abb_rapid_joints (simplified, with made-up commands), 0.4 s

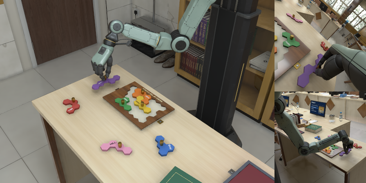R joints 35 16 96 26 -85 -43, 587 -233 64, 1 0 -100, 98 20 1, 3, tips 19 39 149, 21 69 150, 8 53 80, -14 49 72. Torso joints 665. Camera 1252 882 940, -49 -62 -60, -78 63 -1
MoveAbsJ [35.4,15.7,96.5,26.4,-85.1,-43.0], v10, fine, tool0;
g_MoveTo 2.6;
Set_thumb [19.4,39.4,148.6];
Set_index [21.5,69.0,150.5];
Set_middle [8.4,53.2,80.3];
Set_ring [-13.7,49.3,71.9];
Set_torso [665.0];

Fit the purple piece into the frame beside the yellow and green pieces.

MoveAbsJ [27.9,18.3,96.2,34.6,-96.7,-57.7], v300, fine, tool0;
g_MoveTo 0.0;
Set_thumb [20.7,51.8,145.4];
Set_index [23.3,56.8,145.9];
Set_middle [8.4,53.7,76.3];
Set_ring [-13.7,50.6,68.4];
